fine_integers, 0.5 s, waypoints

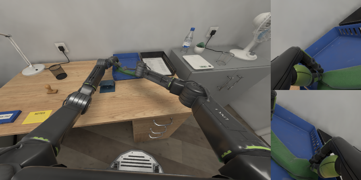R 726 14 782, 44 6 -89, 90 -6 44, 0, tips 14 39 125, 23 49 125, 5 50 125, -10 43 56, -22 42 51. L 790 194 781, 44 -13 -89, -89 7 -45, 0, tips 15 -40 126, 25 -50 126, 6 -51 125, -10 -43 56, -22 -42 51. Base. Camera 103 5 1231, 67 3 -74, 5 -100 0
72640,1443,78206,20430,19429,5419,0,1396,3877,12503,2265,4923,12533,515,5040,12517,-1004,4301,5602,-2203,4185,5101,79047,19367,78068,-19010,21059,-5827,0,1476,-3961,12559,2524,-4976,12553,564,-5075,12477,-1013,-4275,5568,-2187,-4152,5087,0,0,0

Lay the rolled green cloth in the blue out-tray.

72899,1423,78181,20268,19288,5654,0,1887,7337,10822,1876,3350,11793,485,3599,11673,-1040,4255,5590,-2130,4103,5086,79314,19341,78092,-18909,20855,-6014,0,1876,-7456,10824,1870,-3388,11794,442,-3710,11708,-1063,-4234,5596,-2148,-4150,5093,-4,-9,3
